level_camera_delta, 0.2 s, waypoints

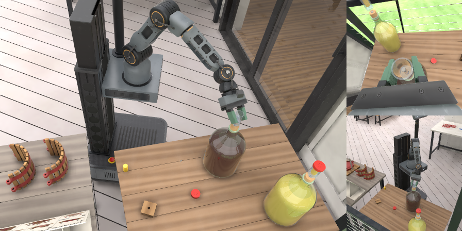R 353 981 792, 36 56 -75, -90 0 -44, 35. Base. Camera 2057, 7 78 63, 100 -9 0

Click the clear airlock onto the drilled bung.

R500511499502500501511 B500500500
